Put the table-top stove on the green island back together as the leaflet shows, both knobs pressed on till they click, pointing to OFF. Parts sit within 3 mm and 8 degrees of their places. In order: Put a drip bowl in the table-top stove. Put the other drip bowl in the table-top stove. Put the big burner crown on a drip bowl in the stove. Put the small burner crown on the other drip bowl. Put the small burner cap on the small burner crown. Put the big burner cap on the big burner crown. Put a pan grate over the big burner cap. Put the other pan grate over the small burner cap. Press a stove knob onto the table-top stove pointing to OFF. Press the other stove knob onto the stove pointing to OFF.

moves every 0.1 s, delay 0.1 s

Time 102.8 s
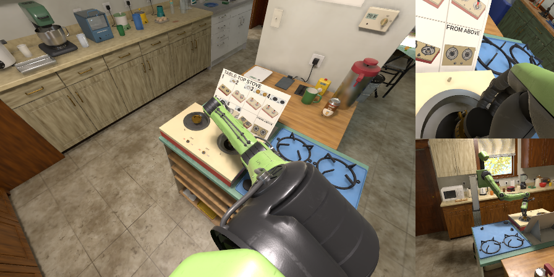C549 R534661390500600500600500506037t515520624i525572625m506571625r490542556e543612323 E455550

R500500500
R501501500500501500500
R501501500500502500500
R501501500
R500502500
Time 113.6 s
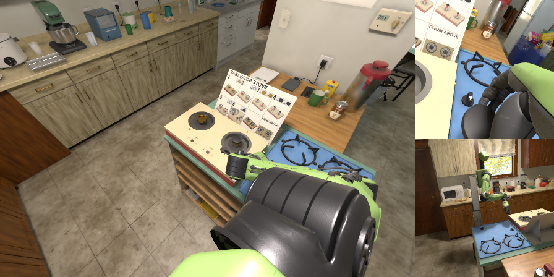C549 R550657344507598521587484547050t512515624i524578625m507580626r490543555e593603292 E455550

B501500517
B507500504
B519500498
B533500499
B545500500
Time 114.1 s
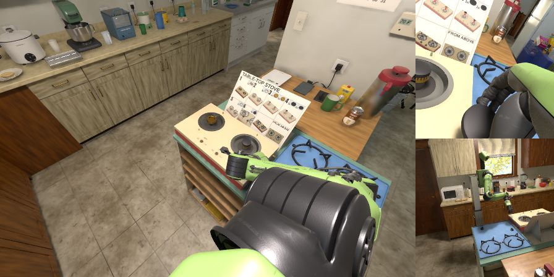C549 R550657345507598521587484547050t513515624i524578625m506580625r490543555e591603294 E455550

B554500501
Rt505537489 B559500501
B559500501
B556500500
B549500500
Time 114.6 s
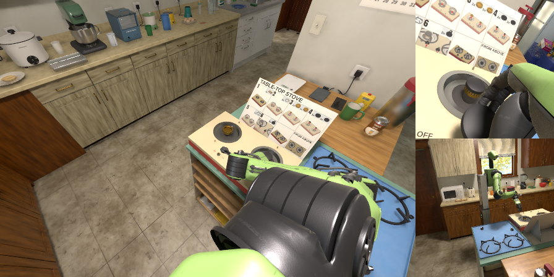C549 R551657344507598520587484547050t515514624i524578625m506579625r490543555e594603291 E455550

B539500500
B526500501
B512500500
hold
hold
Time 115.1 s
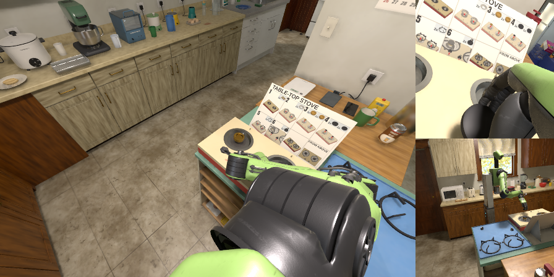C550 R551657344508598520587484547050t515514624i524578625m506579625r490543555e593603292 E455550

hold
hold
hold
hold
hold
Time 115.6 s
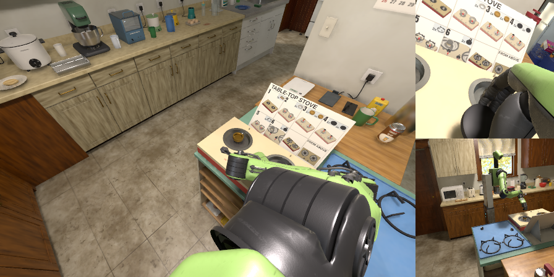C550 R551657344507598520587484547050t515514624i524578625m506579625r490543555e592603293 E455550

R500500509501502500500
R499502522502505499500
R498503534502508499500
R499503541502511499500
R499502545501512499500
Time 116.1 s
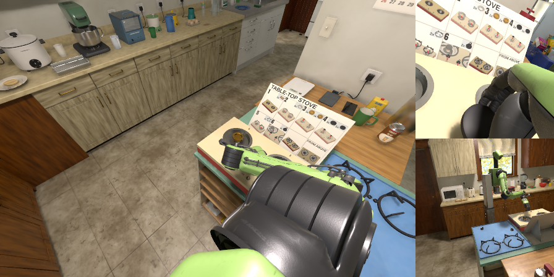C549 R550659355510597522590482539050t515514624i524578625m506579625r490543555e587607296 E455550

R499501547500513500500
R498499545499513501500
R497498542498513502500
R496498538497513503500
R495497535496512504500
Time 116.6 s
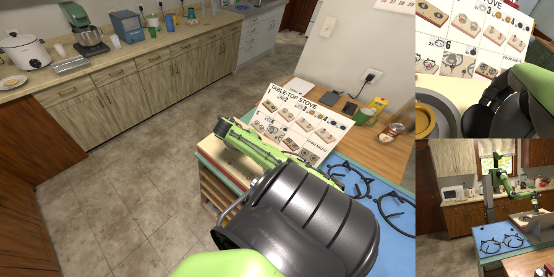C549 R549660379514598516597484516050t515514624i524578625m506579626r490543555e568613309 E455550

R493496531495511505500
R492495527495510506500
R491496522495508506500
R491497517496507506500
R493499512497505505500
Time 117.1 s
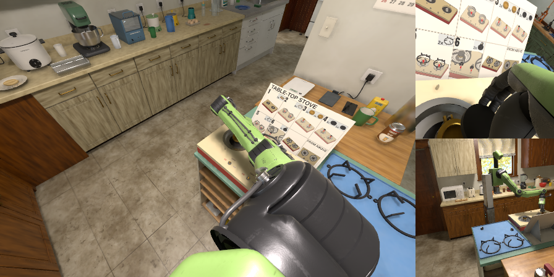C549 R545659394506600503600494498050t515514624i524579625m506579626r490543555e549609324 E455550

R494501508497503504500
R496505504498502503500
R498508502
R499506500
hold
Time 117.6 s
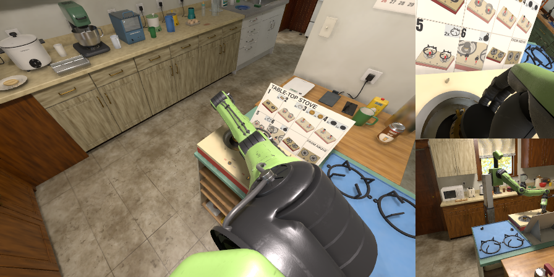C549 R542661397500600499600500493050t515514624i524579625m506579626r490543555e541606329 E455550

hold
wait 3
R500498501
hold
R500498500
hold
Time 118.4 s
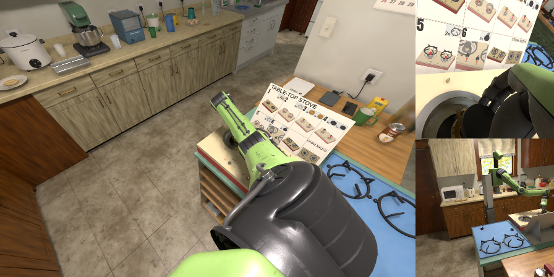C549 R542661397500600500600500493050t515514624i524579625m506579626r490543555e541606329 E455550

hold
hold
R499502500501502500500
R499504500501503501500
R499504500
R500504500
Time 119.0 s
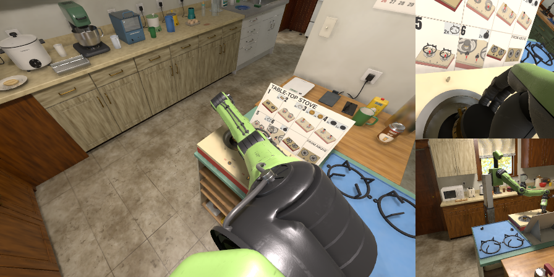C549 R542663397500600500600500491050t515514624i524579625m506579626r490543555e540606329 E455550

R500504500500499500500
R500504500
R500505499500499500500
R499505499500498500500
R499504500
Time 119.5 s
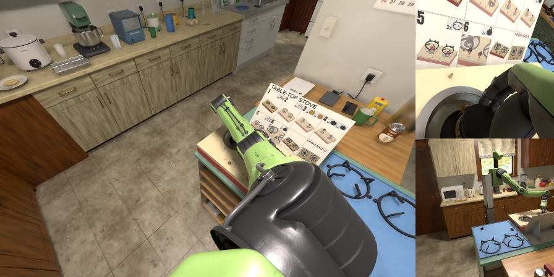C549 R542666397499600500600501492050t515514624i524579625m506579626r490543555e540606329 E455550

R500503500500499500500
R500502500
hold
R500502500500500500500
hold
R500499500
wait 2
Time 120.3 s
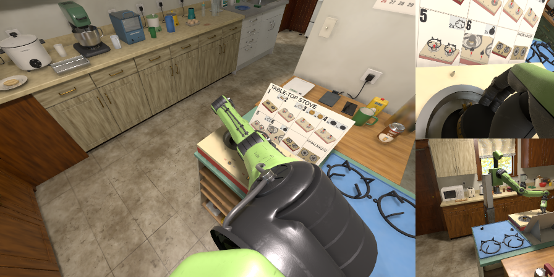C549 R542667397499600500600501494050t515514624i524578625m506579625r490543555e540607328 E455550

hold
R500500500t501532492i499484497m500483496
R500501500t500514498i500493499m500493499
R499502500t500499500i500501500m500501500
Rt500498500i499502500m500502500
Rt500498500i499503500m500503500
Rt500497500i500504500m500503500
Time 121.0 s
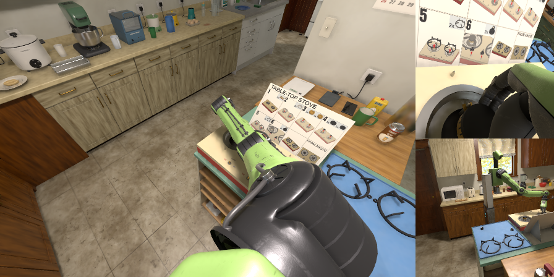C549 R542667397498600501600502493055t515512624i524581625m506582626r490543555e539607329 E455550

Rt500490500i500510500m500509500r500499504
Rm500509500r500499505
Rt500494500i500505500m500505500r500499506
Rt500499500r500499506
Rr500499505
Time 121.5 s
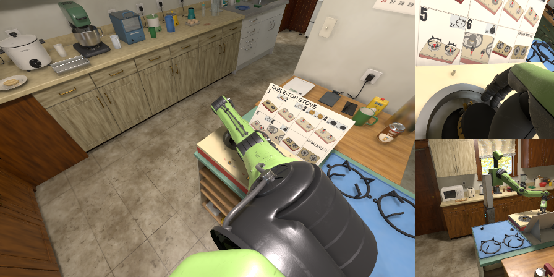C549 R542667397498600501600502494074t515502624i524591625m506591626r490541561e539607328 E455550

Rt500501500
R500499500r500499502
hold
R500498500
R500492500
R500484500500500499500
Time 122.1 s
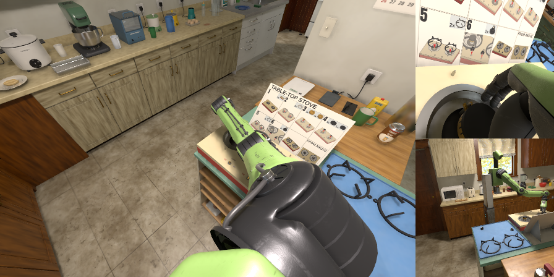C549 R542667397498600500600502494073t515503624i524591625m506591626r490540566e540607328 E455550

R506482497500498497500
R514483493500497494500
R516487491500497494500
R515490492500497495500
R512492493500497495500
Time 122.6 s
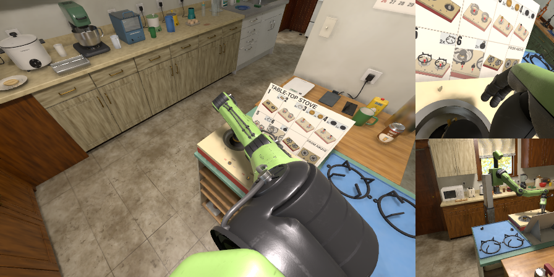C549 R547659395506600501600494497073t515503624i524591625m506591626r490540566e546607327 E455550

R508494494499497496500
R504496496
R502498498500500499500
hold
hold
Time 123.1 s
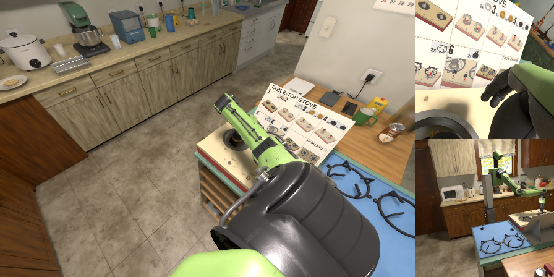C549 R551656393511599501599489501073t515503624i524591625m506591626r490540566e552608325 E455550

hold
Rt500499500i499501500m500497499
Rt500495500i497506500m499479493
Rt500490500i494511500m499462476
Rt500487499i494511499m500461462
Ri495508498m501476462
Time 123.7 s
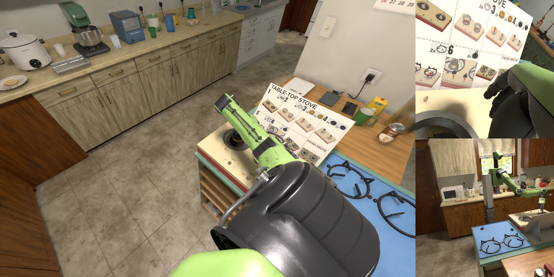C549 R551656393511599501599489501070t515495624i519601626m505558609r490540566e552608325 E455550

Rt500495499
hold
Rm500500495
Rm500501496
B494500500
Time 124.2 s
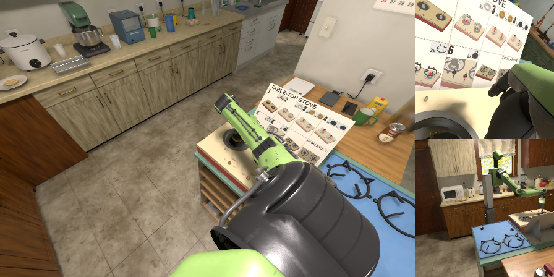C549 R551656393511599501599489501072t515488623i515606624m506543576r490540566e552608325 E455550

Rm500500499 B482500500
B468500500
B456500500
B447500500
B442500500
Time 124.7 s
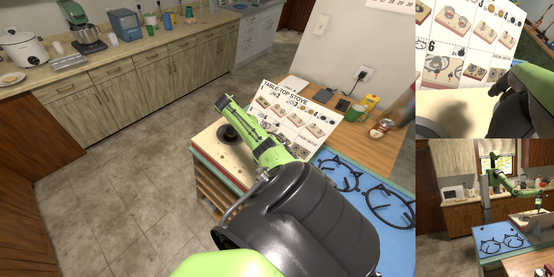C549 R551656392512599501599488501072t515488623i515606624m506544574r490540566e550608326 E455550

B440500500
B443500500
B450500500
B460500500
B472500500
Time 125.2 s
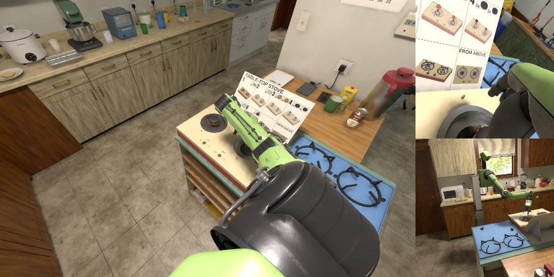C549 R551656393511599501599489501072t515488623i515606624m506544574r490540566e549608327 E455550

B487500500
B498500493
B501500480
B501500463
R503500498 B500500448
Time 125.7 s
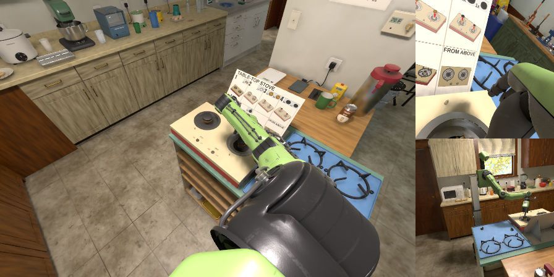C550 R552656392512599501599488501072t515488623i515606624m506544574r490540566e551608324 E455550

R505499498 B500500438
B500500433
B500500433
B500500438
B500500447
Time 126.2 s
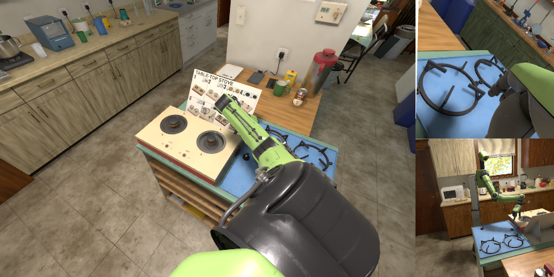C549 R552656393512599501599488501072t515488623i515606624m506544574r490540566e549608325 E455550

B500500459
R499500499 B500500475
hold
R497499500
R498499500
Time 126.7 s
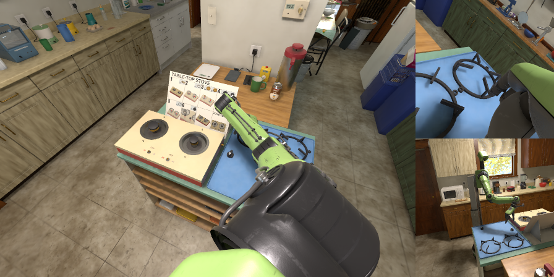C549 R551656393511599501599489501072t515488623i515606624m506544574r490540566e551608325 E455550

hold
hold
hold
hold
R510505499501497498500t500502501i500498501
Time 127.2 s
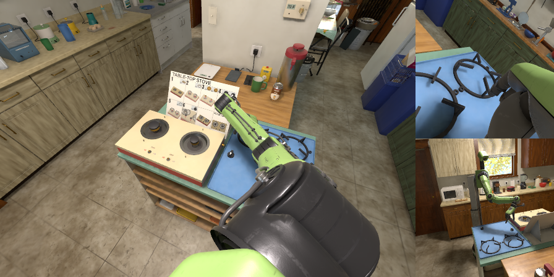C549 R551656393511599501599489501072t515488623i515606624m506544574r490540566e551608325 E455550

R523510499502494495500t500510502i500490502
R535514497502491493500t500512501i499489501
R542516497503489492500t500512501
R545518496503487491500i500496500
R548517494503486491500t500497500i500496501
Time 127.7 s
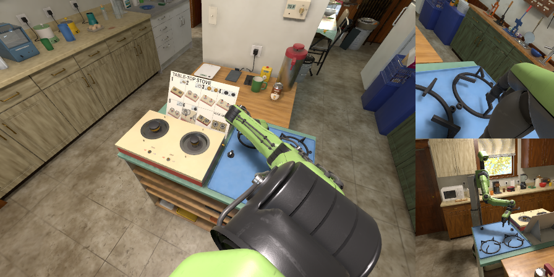C549 R568663392522597507596477515052t515502626i515594625m506544574r490540566e562608319 E455550

R548515493503486491500t500508501i501482501m500500498r500501498
R549513492502486492500t500499499i500498500m501500500r500501500
R546510492501487493500t500497498m500500501
R541507492500488494500t500494498m500500501r500500501
R535505493500489495500t500501499
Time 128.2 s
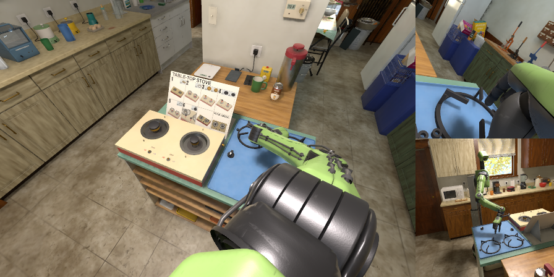C549 R594670389533593518585463538051t515500625i515589626m506544574r490541566e581602310 E455550

R529503494500491497500t501511501i501489500m500500499r500500499
R519506496499495499500t500503500i500501500m500500499r500499500
R510508498499498501500t500499500m500500501
R503506499m500500501r500500501
hold
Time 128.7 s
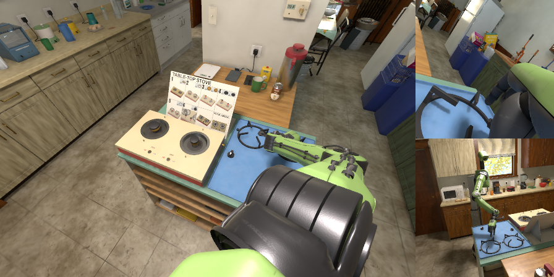C549 R605673387533592521579461547048t515504625i515590626m506544574r490540566e589597307 E455550

R500500500
hold
R500501500
R500507500498501501500
R501514501497501502500
R501518501497500504500
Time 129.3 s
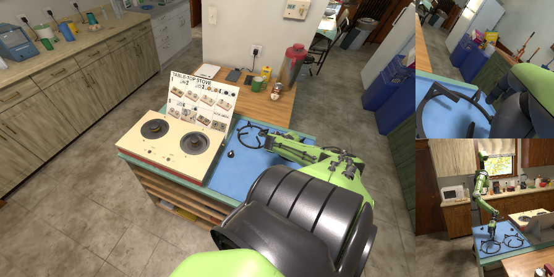C549 R606676387532593519580463547049t515503625i515591626m506544575r490540566e588598307 E455550

R501519500498500504500
R501516499498500504500
R501512499499500503500
R500506500
hold
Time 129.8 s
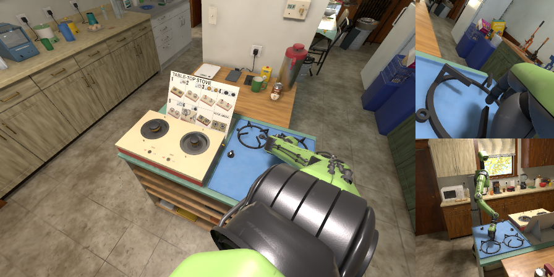C549 R606684387526595515582470548049t515503625i515591626m506544575r490540566e583604307 E455550

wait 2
Rt500504500i500496500
hold
Ri500496500
R500500500t500503500i500496500
Rt500503500i500496500
Rt500503500i500496500
Rt500503500i500496500
Rt500503500i500495500
Rt500498500i500495500
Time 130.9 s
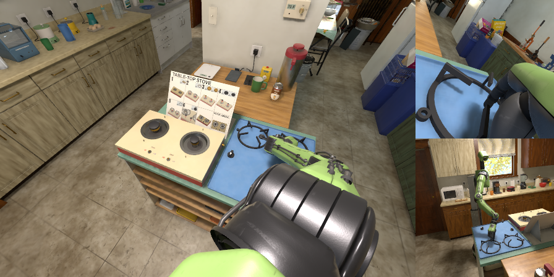C549 R606684387526595515582470548038t515509625i515581626m506544575r490540566e582604307 E455550

Rt500499500i500499500
Rt500509499i501491499m500500498r500500498
Rt501519498i502482497m500500497r500500497
Rt501525496i502476495m500500497r500500497
Rm500500497r500500497
Rt502526496i503474494m500500497r500500497
Rt502525496m500500497r500500497
Rm500500497r500500497
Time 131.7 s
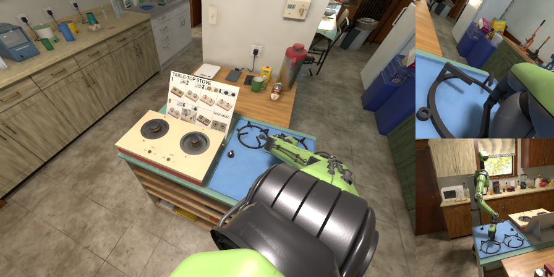C549 R606685387526595515582470548034t515512624i515578625m506544569r490540561e582604307 E455550

hold
Rm500500497r500501497
hold
Rm500500497
Rr500501499
hold
Rm500501499r500501499
hold
R499493500501500498500
R498484500502500496500
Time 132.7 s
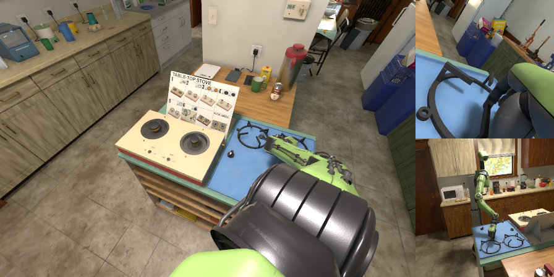C549 R606685387526595515582470548035t515512624i515579625m506545563r490543556e582605307 E455550

R489475502503500496500
R474471506503501497500
R461469509503501499500
R456470510503500500500
R455470509502500501500
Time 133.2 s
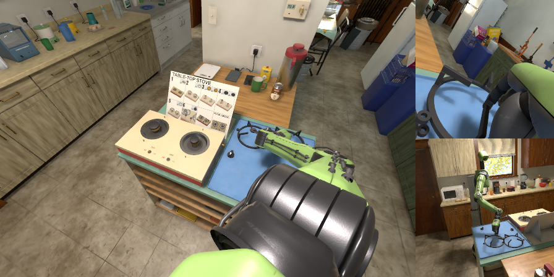C549 R593672390529594519582466546035t515512624i516578625m506545563r490543556e584601308 E455550

R456470506502499502500
R457470504502498502500
R458468502501497502500
R458466499501497502500
R459465497501496501500t503526496
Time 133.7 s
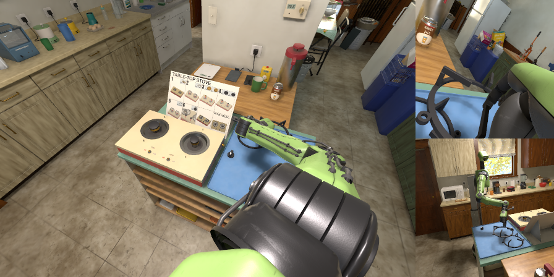C549 R569657393525594522582467548035t515512624i516578625m506545563r490543556e580601312 E455550

R463467495501494501500
R467469492501494501500
R472472491501494501500
R477476491501494500500
R482481492501495500500
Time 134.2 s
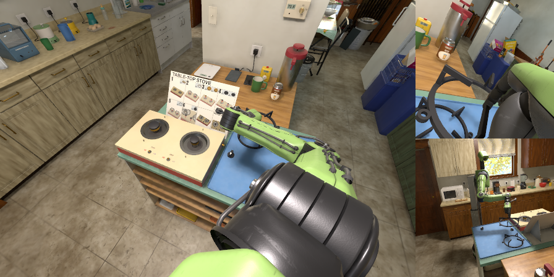C549 R550641390520595526577469556035t516511624i516578625m506545563r490543556e578601315 E455550

R486485493501496500500
R492489495500497499500
R497494497
hold
hold
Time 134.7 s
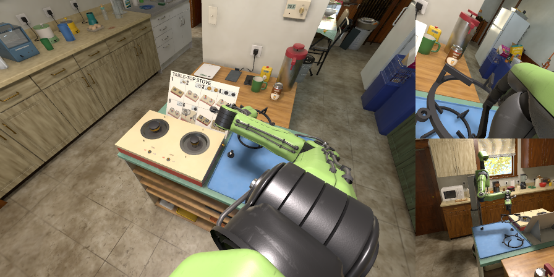C549 R544636387518595527574469560035t516511624i516578625m506545563r490543556e578600316 E455550

hold
hold
hold
R501497498502500499500
hold
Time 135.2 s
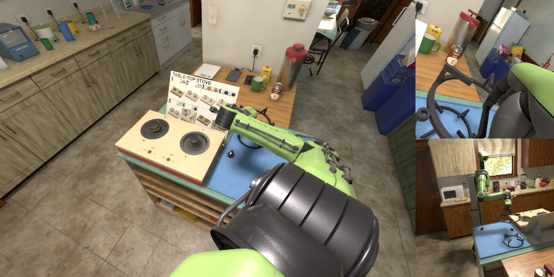C549 R544637387518595527574469560035t516511624i516578625m506545563r490543556e577601315 E455550

hold
R501498499
hold
B500500501
B500500507
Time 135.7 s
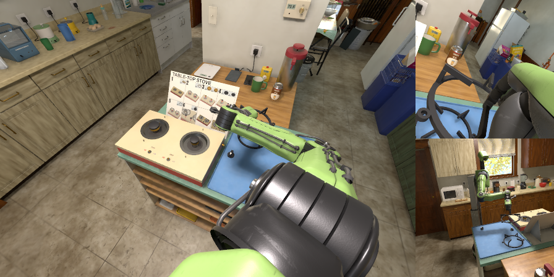C549 R545637387518594528574469560035t516511624i516578625m506545563r490543556e578600315 E455550

B500500518
R500497499 B500500532
B500500545
B500500556
R499497499t500526495 B500500564
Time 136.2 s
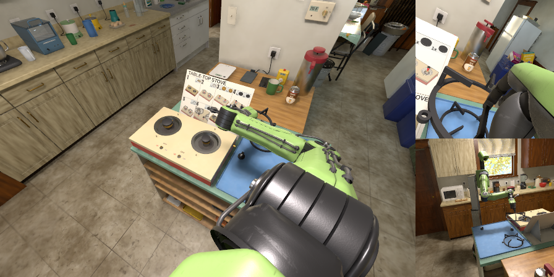C549 R544637387518594528574469560035t517511624i515578625m506545563r490543556e580600314 E455550

R499497499 B500500570
Re500500500 B500500574
R500497499500499499500e501495498 B500500575
B500500574
B500500571
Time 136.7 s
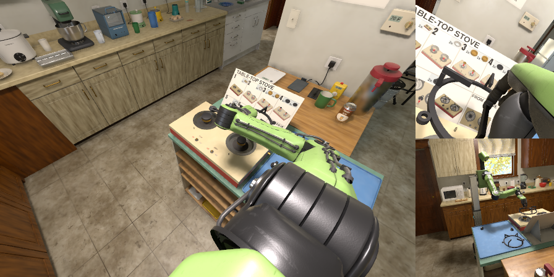C550 R544636387518595527573469560035t515511624i516578625m506545563r490543556e580601314 E455550

B500500564
B500500556
B500500545
B500500533
R502497498501501499500 B500500520
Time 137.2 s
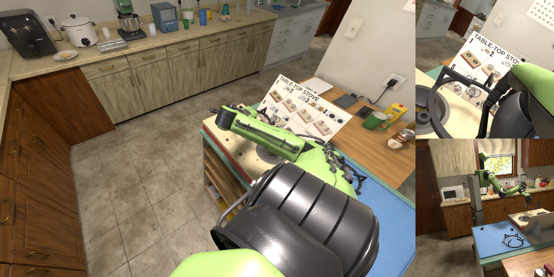C550 R544636387518595527573469560035t515511624i516578625m506545563r490543556e579600314 E455550

B500500508
R503498499
hold
R501498499t503526496
hold
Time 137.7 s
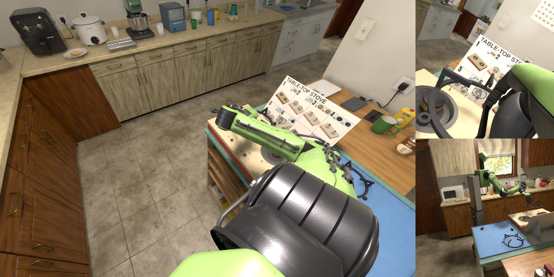C549 R545636387518594527574469560035t515511624i516578625m506545563r490543556e578600315 E455550

hold
hold
hold
R500503505501496499500
R501507511501493499500
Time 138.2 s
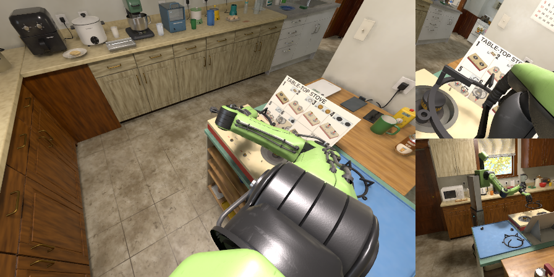C549 R544637388518595527573469560035t516511624i516578625m506545563r490543556e578600315 E455550

R503512515501490498500
R505515518501487498500e508493497
R506516520500485498500e508491496
R507515520501485498500
R508517518501485499500
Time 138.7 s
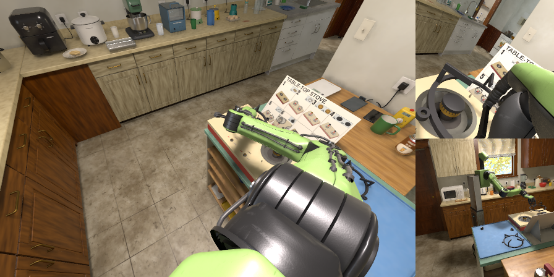C549 R546645398513594530557468576035t517511624i516578625m506545563r490543556e580599314 E455550

R508515518502485499500
R509514517501485499500
R509512516502486499500
R509509513502487499500
R508506511502488499500
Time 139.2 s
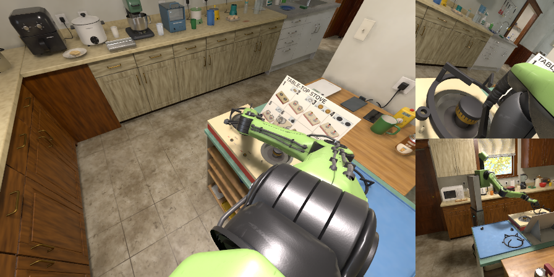C549 R550655407505594533535467588035t517511624i516578625m506545563r490543556e583596313 E455550

R507504509502491499500t500527496
R506503507502493500500
R504504505501495500500
R503505503
R501502502501499500500
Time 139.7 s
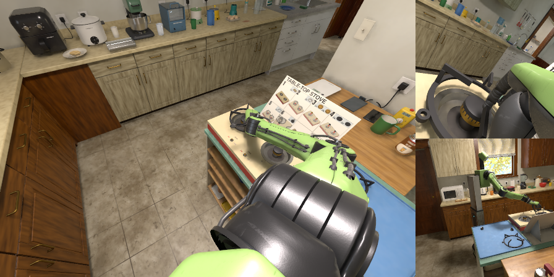C549 R552660411501594534522467592035t515511624i516578625m506545563r490543556e584596313 E455550

hold
hold
hold
hold
R500495502
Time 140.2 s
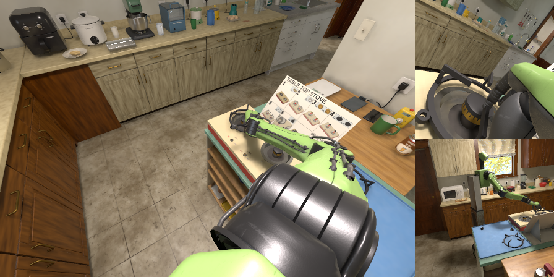C549 R553661411501594533521467592035t515511624i516578625m506545563r490543556e583597313 E455550

R499494503
R499494502
hold
hold
hold
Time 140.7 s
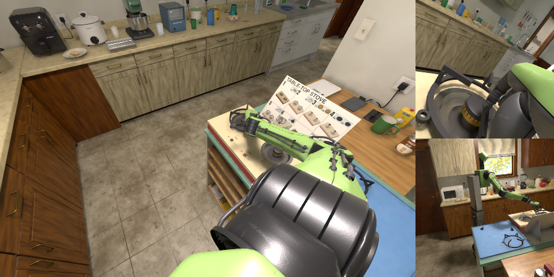C549 R552661411501594534521467592035t515511624i516578625m506545563r490543556e583597313 E455550

R500496502501502499500t503527495i502475494
R500497503500504498500
R500498502
R501498501
R501498501
